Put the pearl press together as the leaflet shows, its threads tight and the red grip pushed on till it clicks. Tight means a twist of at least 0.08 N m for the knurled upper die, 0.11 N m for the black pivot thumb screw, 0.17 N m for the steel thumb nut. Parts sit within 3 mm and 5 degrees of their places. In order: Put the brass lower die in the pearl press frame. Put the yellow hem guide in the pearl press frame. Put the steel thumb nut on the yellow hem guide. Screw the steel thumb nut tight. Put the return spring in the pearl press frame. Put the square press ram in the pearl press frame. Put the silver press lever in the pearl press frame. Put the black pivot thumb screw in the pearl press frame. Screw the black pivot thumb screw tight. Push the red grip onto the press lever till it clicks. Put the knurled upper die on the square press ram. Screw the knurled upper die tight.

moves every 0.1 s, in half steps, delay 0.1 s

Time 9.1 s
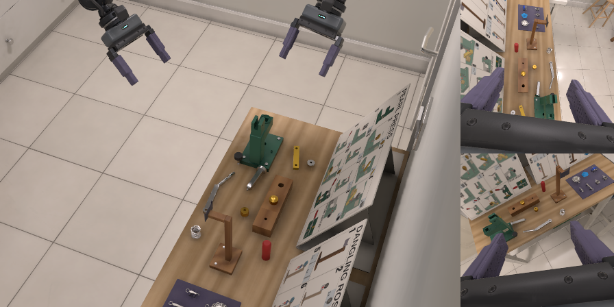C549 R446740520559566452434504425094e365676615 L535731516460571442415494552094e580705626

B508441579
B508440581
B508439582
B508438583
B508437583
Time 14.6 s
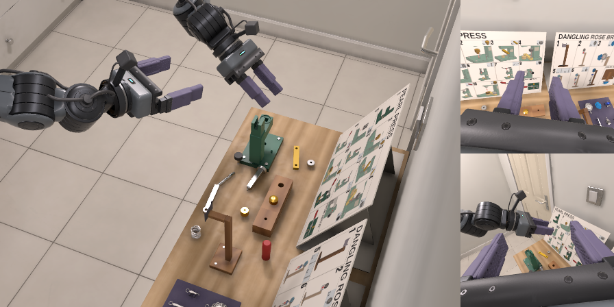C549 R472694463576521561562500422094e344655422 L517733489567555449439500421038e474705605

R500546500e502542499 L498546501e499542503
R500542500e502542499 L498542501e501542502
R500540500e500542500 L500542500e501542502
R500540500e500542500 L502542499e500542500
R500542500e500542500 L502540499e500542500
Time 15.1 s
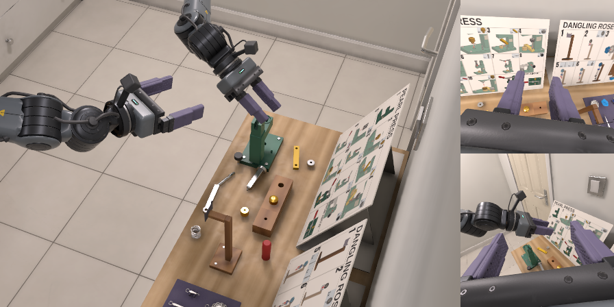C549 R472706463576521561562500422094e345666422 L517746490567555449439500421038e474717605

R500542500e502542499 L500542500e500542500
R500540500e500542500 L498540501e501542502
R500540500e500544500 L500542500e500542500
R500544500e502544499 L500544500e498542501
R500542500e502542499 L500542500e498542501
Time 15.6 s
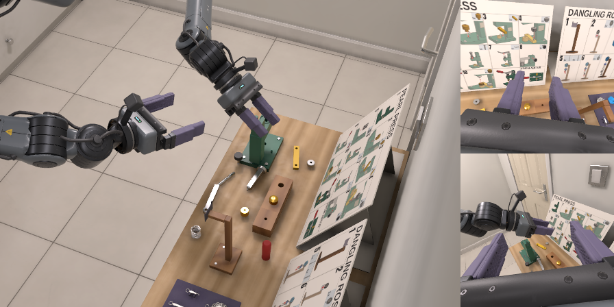C549 R472718463576521561562500422094e344678422 L517758490567555449439500421038e474729605

R500540500e500540500 L500538500e500540500
R500538500e500540500 L500538500e500540500
R500540500e502540499 L500542500e500540500
R500542500e502540499 L500542500e500540500
R500540500e500542500 L500538500e500540500
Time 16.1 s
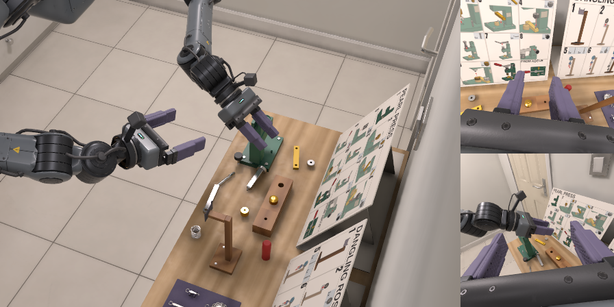C549 R472729463576521561562500422094e345689422 L517769490567555449439500420038e473740605

R500536500e500542500 L500536500e501540502
R500540500e500542500 L500540500e501540502
R500540500e502540499 L500540500e500540500
R500540500e502540499 L500540500e500540500
R500542500e502540499 L500542500e500540500
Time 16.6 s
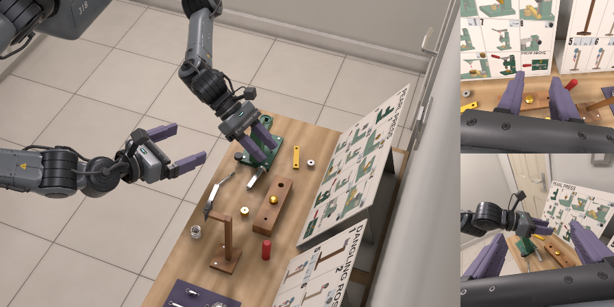C549 R472740463577521561562500422094e345700422 L517780490567555449439500421038e473751605

R500542500e502540499 L500542500e500540500
R500540500e500540500 L500540500e500540500
R500538500e500542500 L500538500e500540500
R500538500e500542500 L500538500e500540500
R500538500e500540500 L500540500e500540500
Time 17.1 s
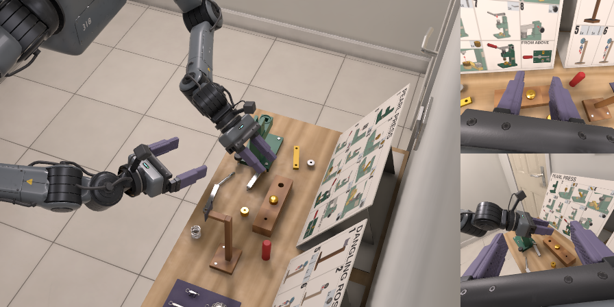C549 R472751463576521561562500422094e345711422 L517791490567555449439500421038e473762605

R500540500e500540500 L500540500e500540500
R500542500e502540499 L500542500e500540500
R500540500e500540500 L500540500e500540500
R500536500e500540500 L500536500e500540500
R500530500e498540501 L500530500e503540501
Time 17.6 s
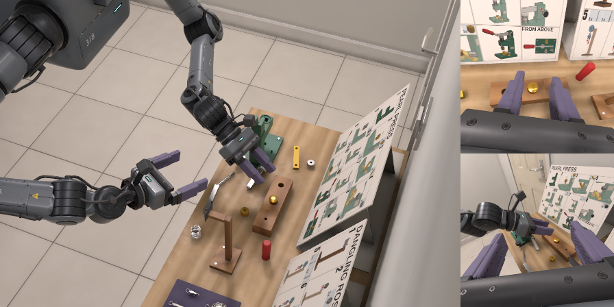C549 R472762463577521561562500422094e345722422 L517802490567555449439500421038e473773605

R500524500e496536501 L500524500e503534501
R500518500e498524501 L500518500e502522499
R500510500e500510500 L500510500
hold
hold
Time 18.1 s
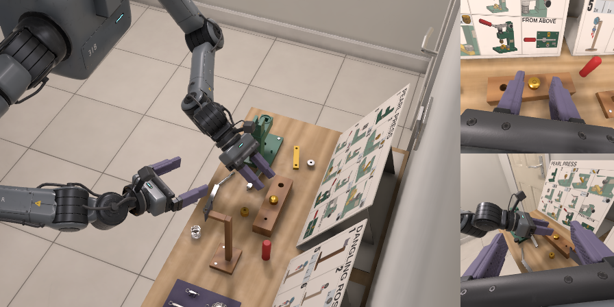C549 R472767463577521561562500422094e344730422 L517807490567555449439500421038e474780605

L505510496
L512520491
L520532484
L526540479
L522540483
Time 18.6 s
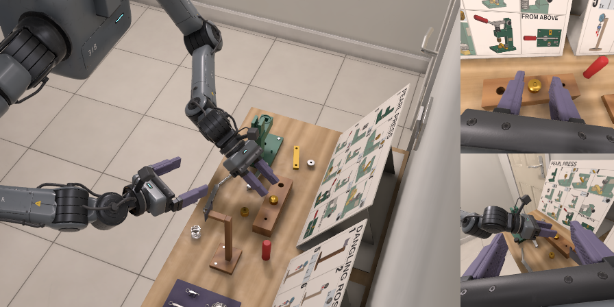C549 R472767463577521561562500422094e344730422 L521812487567555449439500420038e473781603

L514532491
L507524495
L503518497
L502510499
hold
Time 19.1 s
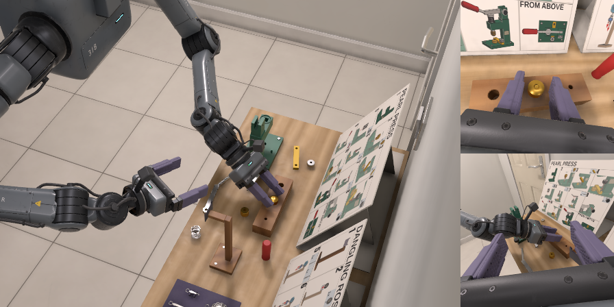C549 R472767463577521561562500422094e344730422 L524819485567555449439500420038e472781600

hold
L500500500500500500462
hold
hold
hold
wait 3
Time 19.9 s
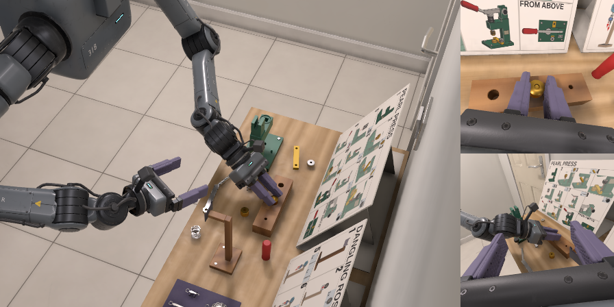C549 R472767463577521561562500422094e344730422 L524819485567555449439500421023e472781600

hold
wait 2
L500486500
L502470499
L507456502500502500500
L512452504500504500500
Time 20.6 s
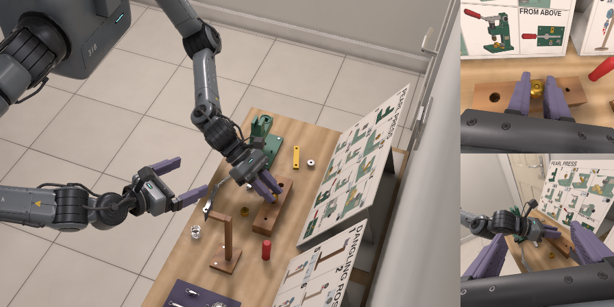C549 R472767463577521561562500422094e344730422 L524815485566555449439500421023e472781600

L532454512503510501500e505498519
L552458519504514500500e502500527
L562460528505518502500
L562460534503522503500
L552466553503526503500
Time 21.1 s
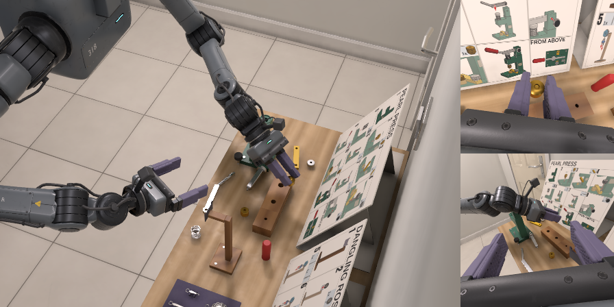C549 R472767463577521561562500422094e344730422 L535803490559557443430502429023e474780606

L536476572505528502500
L521488590504530500500
L512496600503534501500e505488575
L503504606503534503500e506482579
L499508605503534503500e507472583
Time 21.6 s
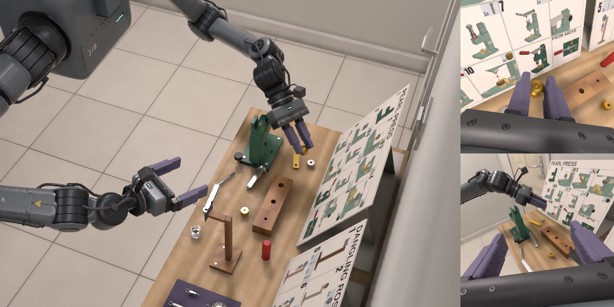C549 R472767463576521561562500422094e344730422 L543798512541560431413503451023e476778622

L494514605501536502500e506468583
L489520602499538503500
L479526598498540501500
L470532590496540501500
L458536569494534502500
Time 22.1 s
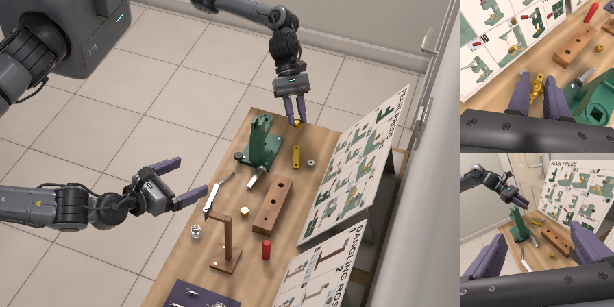C549 R472767463577521561562500422094e344730422 L540803540515560421401503484023e476770644

L447536546494528502500
L429540527494526502500e475502524
L420540515494524502500e470508518
L432536502494518502500
L453530488496512501500
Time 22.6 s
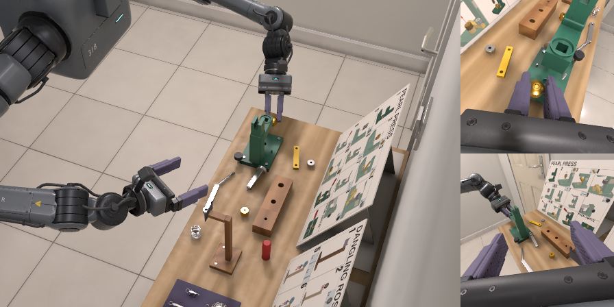C549 R472767463576521561562500422094e344730422 L522813550493556417400501509023e470768653

L473524467498506501500
L487522454
L493520458
L495516470500500500500
L499508485
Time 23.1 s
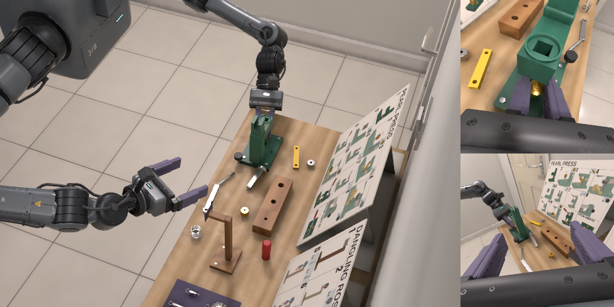C549 R472767463577521561562500422094e344730422 L516820541489555417401500513023e469772648

hold
L501500502
hold
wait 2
L504502500
L508504499
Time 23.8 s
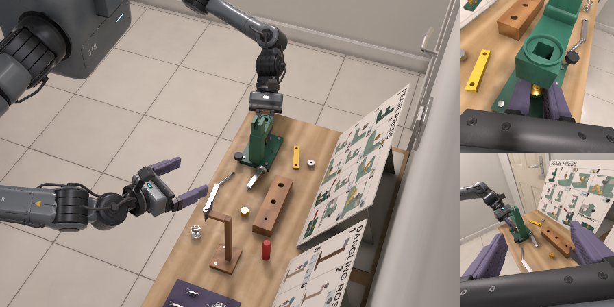C549 R472767463577521561562500422094e344730422 L516820540490555417401500513023e470773647

L506508498
L504510499
L503514501
L502514499
L502508499
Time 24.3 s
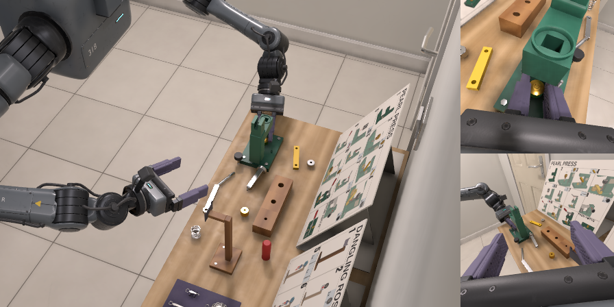C549 R472767463577521561562500422094e344730422 L518823540489555417401500513023e470773646

L500502500
hold
hold
L500502500500500500515
L500502500500500500508
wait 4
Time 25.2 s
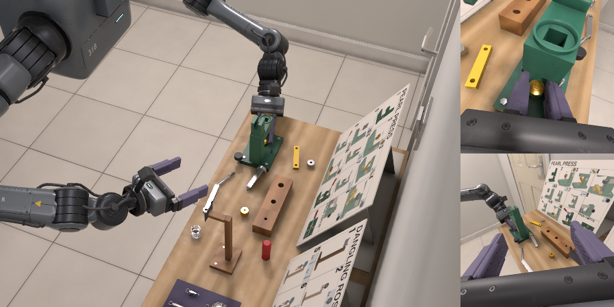C549 R472767463577521561562500422094e344730422 L518824540489555417401500513031e470773646

hold
hold
L500490513
L504480528
L507472547
L509468552e496480536
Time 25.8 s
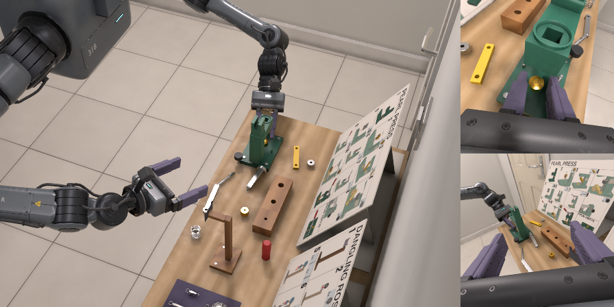C549 R472767463577521561562500422094e344730422 L518821544490555417401500513031e470772648

L511476541504500500500e502484523
L520484518508500499500
L540490492521500499500
L561494475533498498500
L578494462541498495500
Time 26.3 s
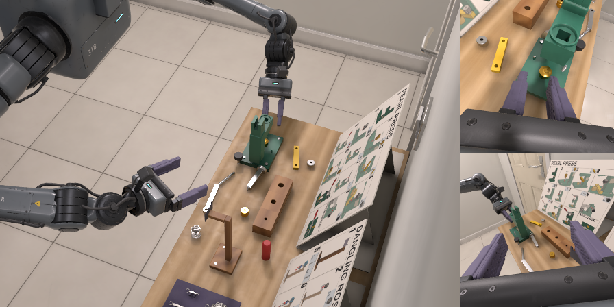C549 R472767463577521561562500422094e344730422 L525816549490564424401499512031e474767651

L581494461545498494500e602444419
L564492472537496495500e585438436
L544494488526496497500e553450459
L518498496
L503500497504500499500
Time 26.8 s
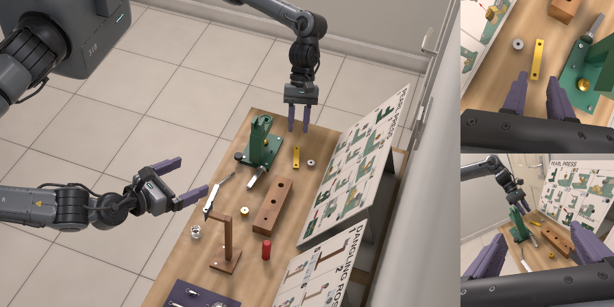C549 R472767463577521561562500422094e344730422 L542815542495585447400500509031e496755633

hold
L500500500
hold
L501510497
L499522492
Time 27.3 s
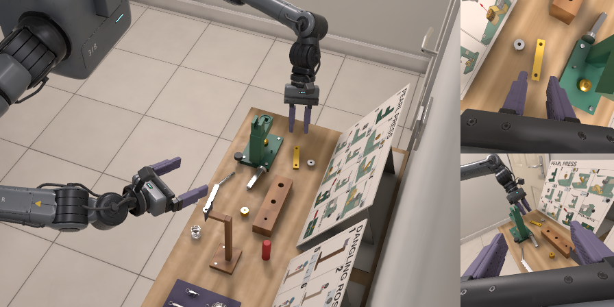C549 R472767463577521561562500422094e344730422 L542815542495585447400500509031e497754632

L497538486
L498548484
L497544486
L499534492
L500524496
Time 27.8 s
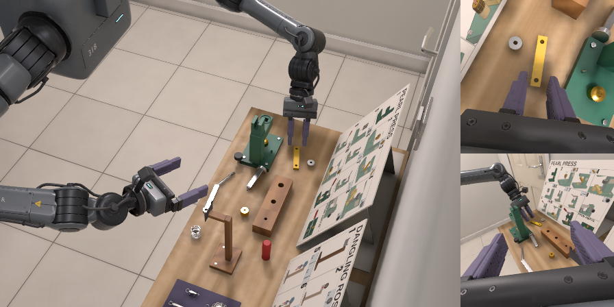C549 R472767463577521561562500422094e344730422 L541825538495585447400500510031e496757628

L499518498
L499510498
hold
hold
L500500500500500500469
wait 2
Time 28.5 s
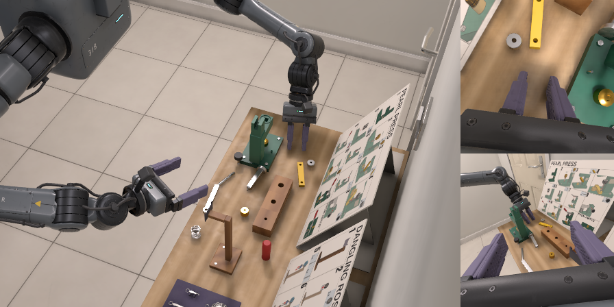C549 R472767463577521561562500422094e344730422 L541829538495585447400500509031e495758627

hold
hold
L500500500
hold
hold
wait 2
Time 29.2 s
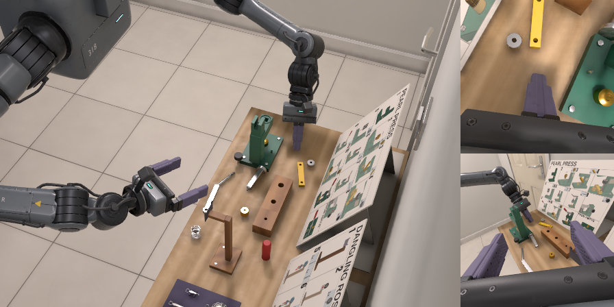C549 R472767463577521561562500422094e344730422 L541829538495585447400500509000e495758627

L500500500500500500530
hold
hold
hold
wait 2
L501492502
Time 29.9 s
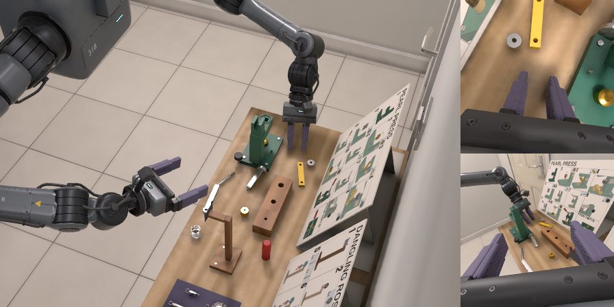C549 R472767463577521561562500422094e344730422 L541829538495585447400500509030e495758627

L501476504
L502458510
L503442518
L501444515
L502462499
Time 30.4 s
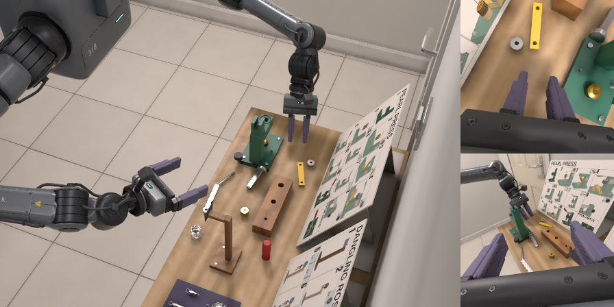C549 R472767463577521561562500422094e344730422 L542820540495585447400500509030e496756631

L502482471501498502500
L502492442503494501500
L504498419504492499500
L504500409504492499500
L504500419502492499500
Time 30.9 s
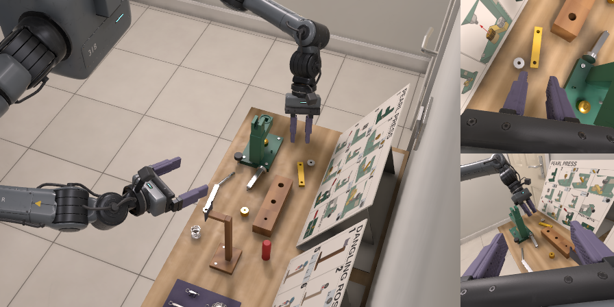C549 R472767463577521561562500422094e344730422 L542815530497586449400500506030e499754623

L504500441502494499500
L501500470
L500500489
hold
L500500500
